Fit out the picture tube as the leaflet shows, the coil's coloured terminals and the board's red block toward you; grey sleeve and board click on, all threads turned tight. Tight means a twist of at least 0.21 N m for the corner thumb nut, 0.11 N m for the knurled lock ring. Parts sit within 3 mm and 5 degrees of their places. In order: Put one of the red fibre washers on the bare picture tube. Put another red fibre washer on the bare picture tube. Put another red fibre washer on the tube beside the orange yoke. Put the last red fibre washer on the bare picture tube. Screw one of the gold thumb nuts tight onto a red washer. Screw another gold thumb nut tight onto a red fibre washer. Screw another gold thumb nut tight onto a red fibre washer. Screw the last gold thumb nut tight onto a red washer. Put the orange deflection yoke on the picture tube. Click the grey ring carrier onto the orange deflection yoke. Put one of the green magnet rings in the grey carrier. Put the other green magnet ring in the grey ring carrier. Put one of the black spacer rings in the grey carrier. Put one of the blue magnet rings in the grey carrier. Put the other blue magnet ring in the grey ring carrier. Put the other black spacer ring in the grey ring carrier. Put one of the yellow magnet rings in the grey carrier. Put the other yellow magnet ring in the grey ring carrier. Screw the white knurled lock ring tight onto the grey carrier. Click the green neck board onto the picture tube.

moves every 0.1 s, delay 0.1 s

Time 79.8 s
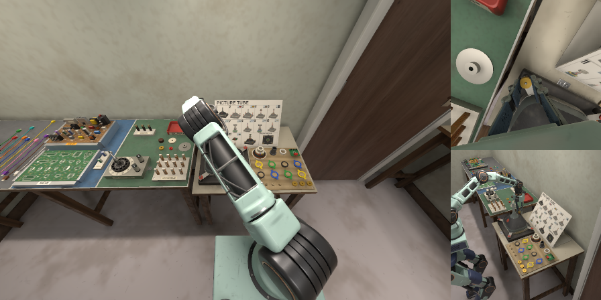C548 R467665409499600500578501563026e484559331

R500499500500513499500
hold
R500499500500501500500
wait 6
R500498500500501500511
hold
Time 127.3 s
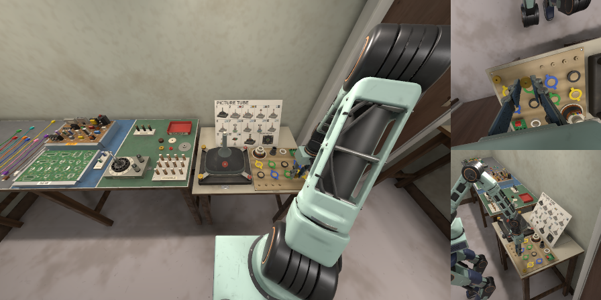C548 R589658353500600501400500491027e561516312

R478496501500453501500e499495493
R477496501500452501500e499495493
R477497502500452500500e502496493
R478497501500452500500e503497494
R479498501500453501500
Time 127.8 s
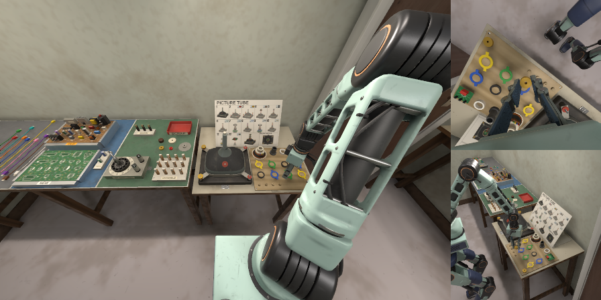C548 R576656354500600501447500415027e561513307

R478498501500452501500
R478499501500453500500
R477499501500452500500
R477500502500452500500
R478501501500453501500
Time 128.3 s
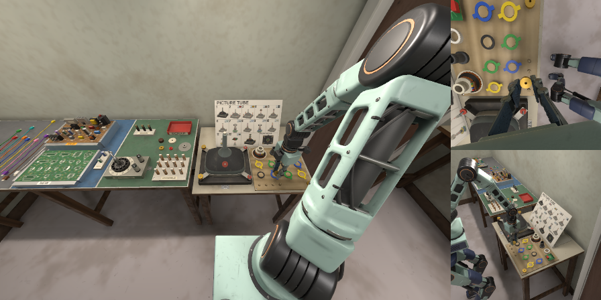C548 R564655355500600500535500406027e562513305

R478500501500453501500
R478500502501452501500
R477501502500451500500
R477502501500452500500
R476502501500452501500
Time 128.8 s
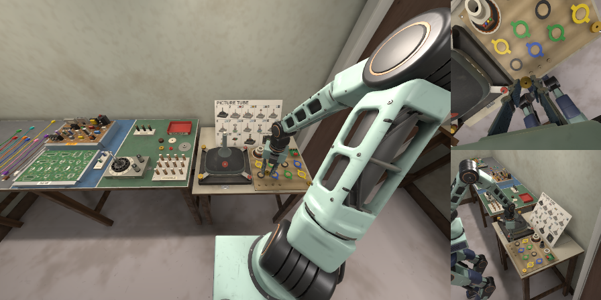C548 R552656356500600500596500471027e565514306

R475502501500453501500
R470504501500457500500e512513510
R466505503501462500500e514517513
R472505503501476501500e506514513
R479504501500490501500e498508510
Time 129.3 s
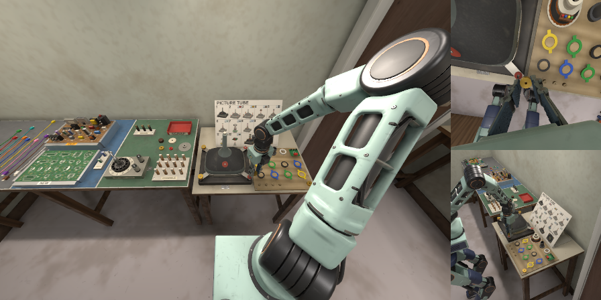C548 R536658357500600500588500548027e570520310

R489503500
hold
hold
R500500500500500500500
hold
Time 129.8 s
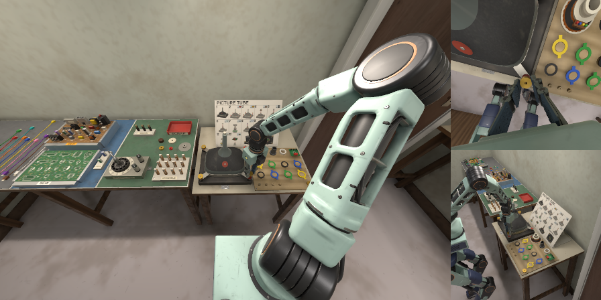C548 R532659357499600500586501552027e570522313

R500501500
R501502500
R501504500
R501506500
R500508500
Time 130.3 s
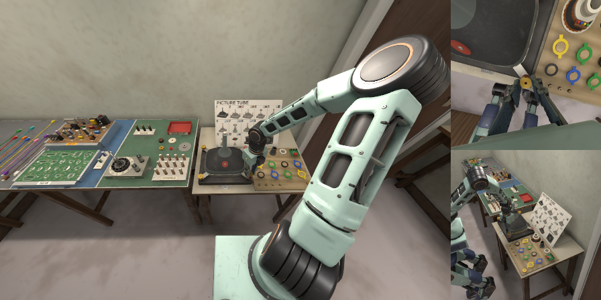C548 R532660357499600500586500552027e570523314

R500508500
R500506500
R500505500
hold
hold
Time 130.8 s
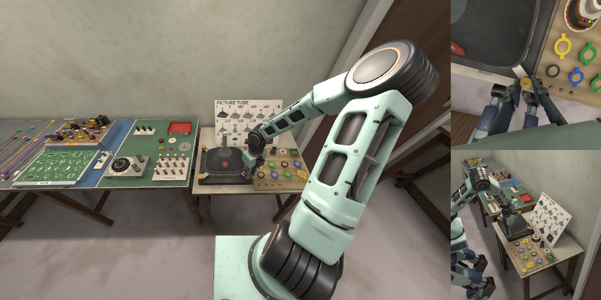C548 R532663357500600500586500552027e569525317

R500501500500523500500
R500502500500545500500
R500502500500553499500
R500501500500555499500
R500501500500555500500
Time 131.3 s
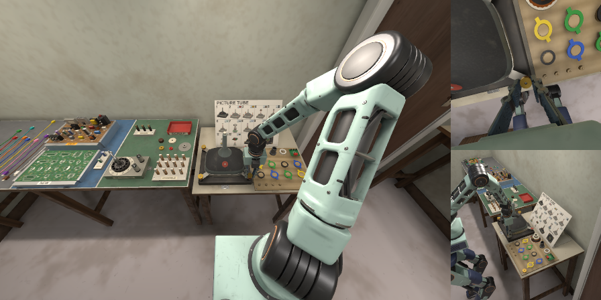C548 R532664357500600500600500491027e563522317

R500501500500554500500
R500501500499555500500
R500501500499554500500
R500501500500554499500
R500501500500554499500
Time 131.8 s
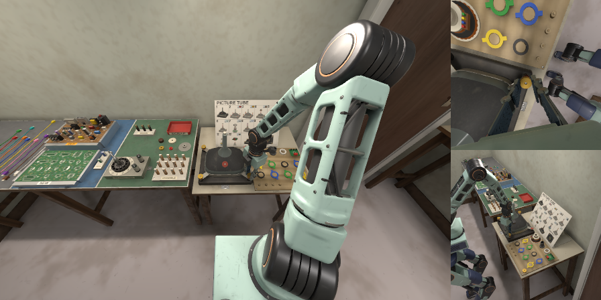C548 R532664357499600500543501410027e553518317

R500501500500554499500
R500501500500555500500
R500501500499554500500
R500501500499554500500
R500501500500554500500
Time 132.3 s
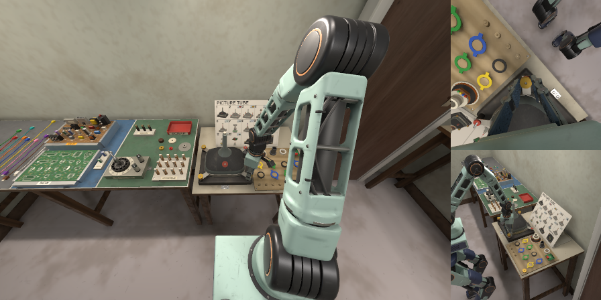C548 R532664357499600500445500417027e542516317

R500501500500554500500
R500501500500554500500
R500501500499553499500
R500501500499553500500
R500501500500554500500
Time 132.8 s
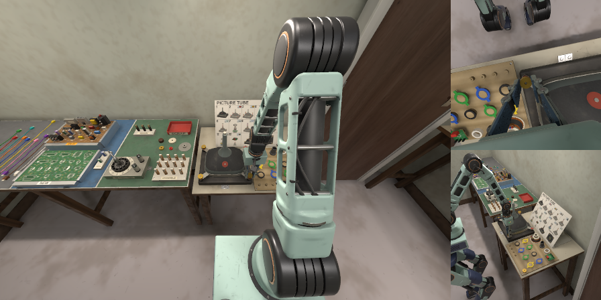C548 R532664357499600500400499504027e532515317

R500501500500554499500
R500501500500555499500
R500501500500554500500
R500501500500554500500
R500501500500554500500
